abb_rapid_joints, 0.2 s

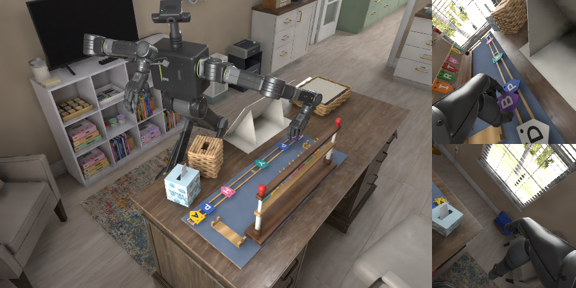R joints 120 7 -86 97 -99 94 -91, 428 76 1149, 0 -1 -100, 100 0 0, 96, tips 15 -12 123, 21 106 124, 4 106 125, -13 107 122, -28 104 102. L joints 103 74 108 77 87 100 12, -36 654 845, -1 -2 -100, -95 31 0, 26, tips 14 -18 124, 15 -74 126, 7 -44 68, -10 -40 60, -21 -40 54. Torso joints 281. Base. Camera 1325 866 1838, -70 -35 -62, -43 90 -1
T_ROB_R: MoveAbsJ [119.9,7.1,-86.3,96.8,-99.3,93.6,-90.9], vmax, fine, tool0;
T_ROB_R: g_MoveTo 96.0;
T_ROB_R: Set_thumb [14.9,-12.0,123.1];
T_ROB_R: Set_index [21.1,105.7,124.2];
T_ROB_R: Set_middle [3.9,106.3,125.3];
T_ROB_R: Set_ring [-12.6,106.7,121.6];
T_ROB_R: Set_little [-28.2,104.4,102.2];
T_ROB_L: MoveAbsJ [103.3,74.3,107.8,77.3,87.4,99.7,12.3], vmax, fine, tool0;
T_ROB_L: g_MoveTo 26.0;
T_ROB_L: Set_thumb [14.5,-18.1,124.1];
T_ROB_L: Set_index [14.9,-74.1,125.5];
T_ROB_L: Set_middle [6.7,-44.1,67.9];
T_ROB_L: Set_ring [-9.6,-40.1,60.4];
T_ROB_L: Set_little [-21.1,-40.1,54.5];
Set_torso [281.3];
Set_base [0.0,0.0,0.0];

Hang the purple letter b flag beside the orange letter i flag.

T_ROB_L: MoveAbsJ [105.8,69.9,103.4,84.2,98.4,100.3,3.9], vmax, fine, tool0;
T_ROB_L: g_MoveTo 11.1;
T_ROB_L: Set_thumb [15.1,-29.9,122.2];
T_ROB_L: Set_index [16.2,-62.1,123.6];
T_ROB_L: Set_middle [6.7,-44.1,65.4];
T_ROB_L: Set_ring [-9.7,-40.7,57.8];
T_ROB_L: Set_little [-20.8,-40.2,53.3];
Set_base [0.2,0.0,0.0];
